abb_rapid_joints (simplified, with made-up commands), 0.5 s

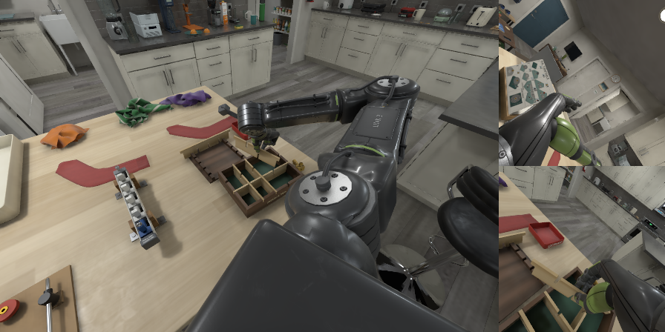R joints 64 98 -75 127 51 -95 125, 313 -520 138, 10 -2 -99, -1 -100 2, 2, tips 15 41 124, 24 58 125, 6 58 125, -10 42 56, -22 41 51. L joints 62 26 -22 132 14 -91 127, 506 139 530, 73 -67 8, -68 -74 2, 96, tips 15 12 123, 21 -106 124, 4 -106 125, -13 -107 122, -28 -104 102. Torso joints 460. Base. Head -57 46. Camera 65 -69 585, 37 -58 -72, -84 -54 0
T_ROB_R: MoveAbsJ [63.6,98.0,-75.4,127.2,50.7,-95.0,124.6], v10, fine, tool0;
T_ROB_R: g_MoveTo 1.9;
T_ROB_R: Set_thumb [14.9,40.8,123.8];
T_ROB_R: Set_index [23.8,57.8,125.5];
T_ROB_R: Set_middle [5.8,57.6,125.3];
T_ROB_R: Set_ring [-10.3,41.8,55.9];
T_ROB_R: Set_little [-21.7,41.5,51.0];
T_ROB_L: MoveAbsJ [62.2,26.1,-22.1,132.5,13.6,-90.8,127.5], v10, fine, tool0;
T_ROB_L: g_MoveTo 96.0;
T_ROB_L: Set_thumb [15.0,12.0,123.1];
T_ROB_L: Set_index [21.1,-105.6,124.2];
T_ROB_L: Set_middle [4.0,-106.2,125.3];
T_ROB_L: Set_ring [-12.6,-106.9,121.5];
T_ROB_L: Set_little [-28.1,-104.4,102.2];
Set_torso [460.3];
Set_base [0.0,0.0,0.0];
Set_head [-57.3,46.3];

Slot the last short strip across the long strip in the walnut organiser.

T_ROB_R: MoveAbsJ [67.1,103.5,-81.7,132.5,57.8,-101.9,145.7], v150, fine, tool0;
T_ROB_R: g_MoveTo 0.6;
T_ROB_R: Set_thumb [15.9,49.9,120.7];
T_ROB_R: Set_index [22.6,52.7,123.7];
T_ROB_R: Set_middle [5.6,53.1,123.4];
T_ROB_R: Set_ring [-10.5,42.1,55.8];
T_ROB_R: Set_little [-21.2,41.5,50.8];
T_ROB_L: MoveAbsJ [62.0,26.1,-22.1,132.4,13.5,-90.6,127.5], v10, fine, tool0;
Set_base [0.0,0.1,0.0];
